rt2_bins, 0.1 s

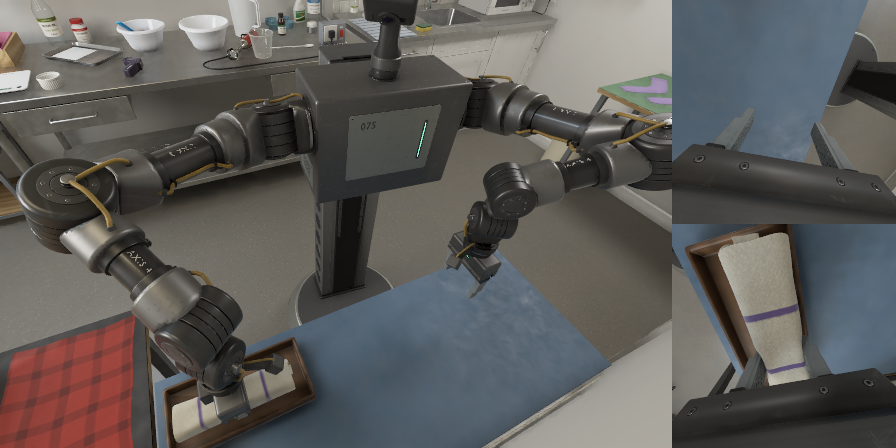R 476 -431 84, 0 0 -100, 99 12 0, 44. L 371 122 106, 0 0 -100, -100 -10 0, 80. Base. Camera 704 -333 772, -65 24 -73, 31 95 3

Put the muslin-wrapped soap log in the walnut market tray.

0 128 128 120 128 128 126 175 128 128 128 128 128 128 71 128 128 128
